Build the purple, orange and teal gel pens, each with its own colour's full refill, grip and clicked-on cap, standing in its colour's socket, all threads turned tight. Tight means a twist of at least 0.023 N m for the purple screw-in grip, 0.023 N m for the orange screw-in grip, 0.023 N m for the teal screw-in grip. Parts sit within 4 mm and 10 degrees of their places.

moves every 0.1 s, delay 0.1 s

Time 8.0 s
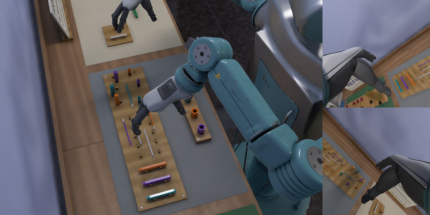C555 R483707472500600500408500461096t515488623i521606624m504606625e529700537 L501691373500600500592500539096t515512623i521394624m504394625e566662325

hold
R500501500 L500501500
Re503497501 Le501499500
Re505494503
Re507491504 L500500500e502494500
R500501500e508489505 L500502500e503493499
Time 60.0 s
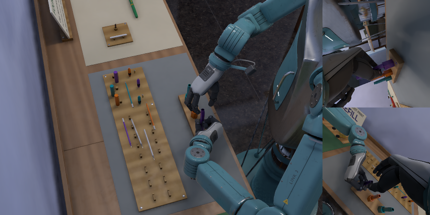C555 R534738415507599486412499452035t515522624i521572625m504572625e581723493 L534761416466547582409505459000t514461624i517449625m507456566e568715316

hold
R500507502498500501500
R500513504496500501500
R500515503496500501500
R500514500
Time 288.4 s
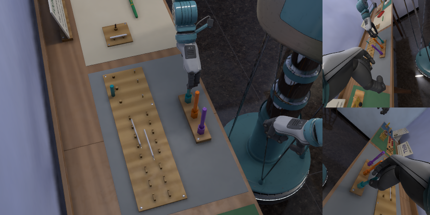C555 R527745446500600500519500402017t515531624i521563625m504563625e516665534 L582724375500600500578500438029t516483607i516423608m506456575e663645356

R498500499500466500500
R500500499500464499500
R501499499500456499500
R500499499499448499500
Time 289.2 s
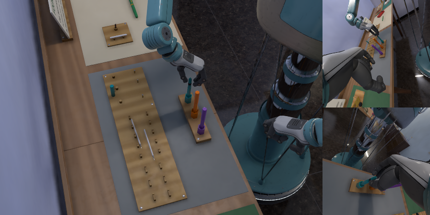C555 R526744446501600499600499496017t515531624i521563625m504563625e511667509 L582724375500600500578500438029t516483607i516423608m506456575e663645356

R500501500501443501500
R500500500501449501500e504496461
R499500500501469501500
R499500500500489501500
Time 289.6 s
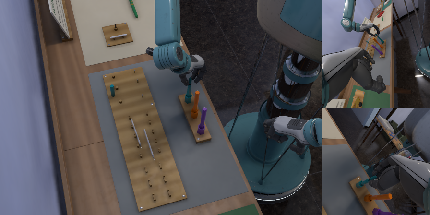C555 R526744446501600500576499565017t515531624i521563625m504563625e512667491 L582724375500600500578500438029t516483607i516423608m506456575e663645356

hold
R500501500
Rt500503500i500498500m500496500
Rt500505500i500496500m500495500
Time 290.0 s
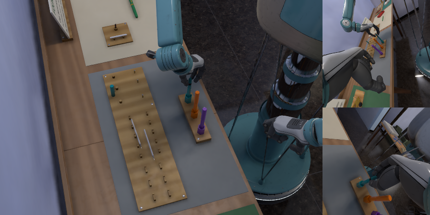C555 R526744446500600500573500568017t515531624i521563625m504563625e512667489 L582724375500600500578500438029t516483607i516423608m506456575e663645357

R500500500500501501500m500495500
R500500500500503500500t500504500i500496500m500494500
R500500500500506500500t500504500i500496500m500494500
R500500500500515500500t500504500i500496500m500494500
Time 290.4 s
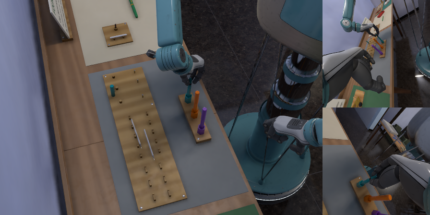C555 R526744446500600500575500566006t515536624i521559625m504556626e512667490 L582724375500600500578500438029t516483607i516423608m506456575e663645357

R500500500500526500500t500501500i500499500m500499500
R500500501500541500500t501504499i499497499m500500499
R500501501500551500500t501508497i499495498m500499498e495497539
R500501501500556500500t501507497i499496498
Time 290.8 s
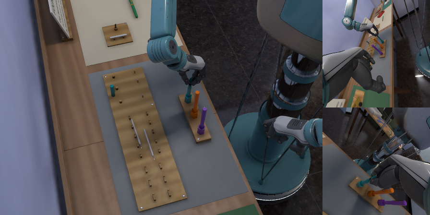C555 R526744446499600500597501525003t515537625i521558626m504553625e511667497 L582724375500600500578500438029t516483607i516423608m506456575e663645357

R500500500500557500500t501507497i500495498
R501500500499557499500t501507498i500494498
R500500500499555500500t502508498
R500500500499548500500e500486533
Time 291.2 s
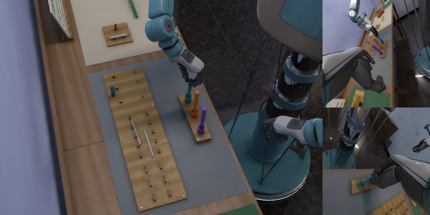C555 R526745446499600501584501446001t515538624i521557625m504552624e510665516 L582724375500600500578500438029t516483607i516423608m506456575e663645357

R500500500499541500500i499493498m500498500
R501500500499537500500t502508498e504494521
R502500499499536499500e511506521
R502500499499535499500e518517522
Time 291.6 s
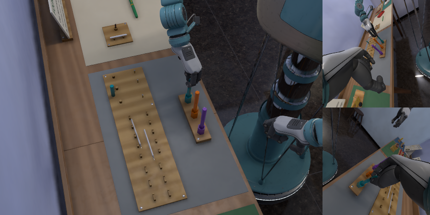C555 R526745446499600501539501408001t515539624i521557625m504551625e511660528 L582724375500600500578500438029t516483607i516423608m506456575e663645357

R501500499500536500500t502509497i499492497e525525522
R500500499500541500500
R499500499500548500500
R499500499500553501500
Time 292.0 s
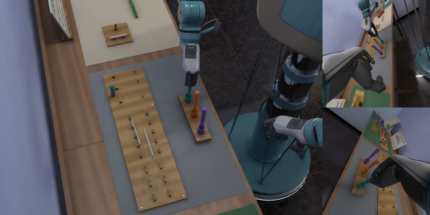C555 R527745446501600500483501401001t515538624i521557625m504551625e521670537 L582724375500600500578500438029t516483607i516423608m506456575e663645357

R498500500500557501500
R498500500500558501500
R499501500500558501500
R500501500501558500500
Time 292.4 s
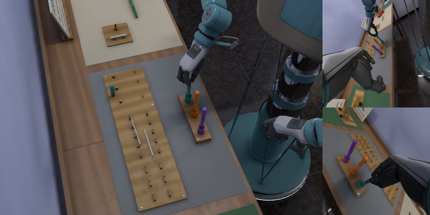C555 R526744446500600499417500444000t515539624i521557625m504551625e543690535 L582724375500600500578500438029t516483607i516423608m506456575e663645357

R500501500501558500500e548530446
R501500499501543500500
R502500499501520500500
R501501500501505500500t501508498i500493498
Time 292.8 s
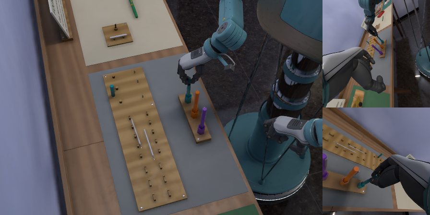C555 R526744446500600499401500511000t515539624i521557625m504551625e563702517 L582724375500600500578500438029t516483607i516423608m506456575e663645357

Rt501506498i500494498m501500500
R501500499
hold
hold
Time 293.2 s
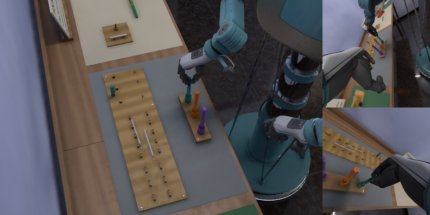C555 R526745446500600500401500512001t515538624i521557625m504551625e564703515 L582724375500600500578500438029t516483607i516423608m506456575e663645357

R501500499
hold
hold
hold
R500500500500499500500t501503499i500497499
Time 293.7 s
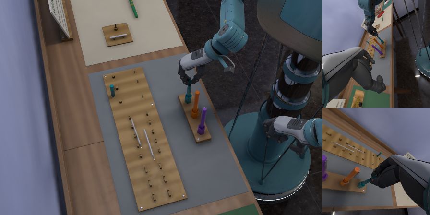C555 R526744445500600500401500512001t515538624i521557625m505551625e564703515 L582724375500600500578500438029t516483607i516423608m506456575e663645357

R500500500500497500500t500499500i500501500
R500500500500492500500m500501500
R500500500500485500500t500498500i500502500m500502500
R500500500500473500500t500498500i500502500m500503500
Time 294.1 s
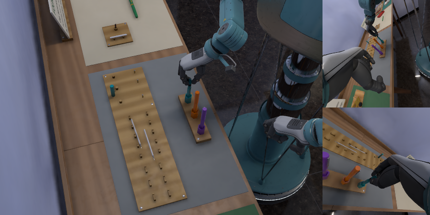C555 R526745445500600500400500503003t515537624i521559626m505552625e563702516 L582724375500600500578500438029t516483607i516423608m506456575e663645357

R500500500500462500500t500497500i500503500m500505500
R500500500500454500500t500495500i500505500m500511501e457474540
R500500500500449500500t500496500i500502500m500510501
R501500500500446499500m500507501
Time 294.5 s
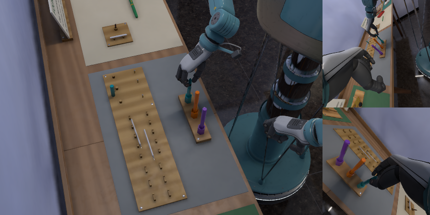C555 R526745445499600500415499448013t515533624i521563626m505559625e551696530 L582724375500600500578500438029t516483607i516423608m506456575e663645357

R501500500500446499500m500501500
R501500500500446499500
R500500501500447499500
R498499501500454499500
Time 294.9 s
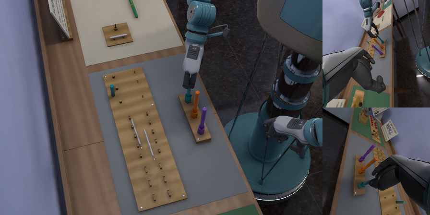C555 R527745445499600501478501403016t515531624i521562626m505563625e528677538 L582724375500600500578500438029t516483607i516423608m506456575e663645357

R497499501500461499500
R498500500500465499500e476476480
R498500500500465500500
R497499499500465500500
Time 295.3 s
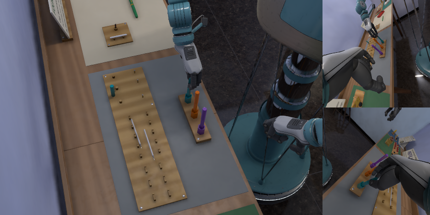C555 R526745446499600501534501406016t515531624i521562626m505563625e514664531 L582724375500600500578500438029t516483607i516423608m506456575e663645357

R500499499500463499500
R501500499500457499500
R501500499500450499500
R500499499500446500500
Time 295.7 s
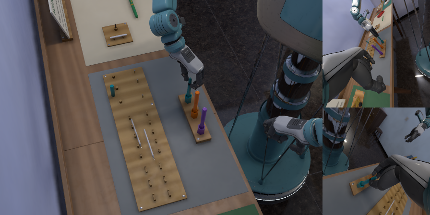C555 R526745446500600500581501441016t515531624i521562626m505563625e511664522 L582724375500600500578500438029t516483607i516423608m506456575e663645357

R500499500500445500500
R500500500500445500500
R499501499500446501500
R499501499501446501500e503498455
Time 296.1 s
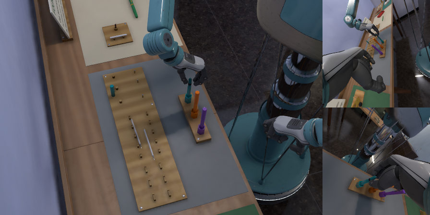C555 R526745446501600499599500517016t515531624i521562626m505563625e512669504 L582724375500600500578500438029t516483607i516423608m506456575e663645357

R500500500501448501500
R499500500501465501500
Re501497490
hold
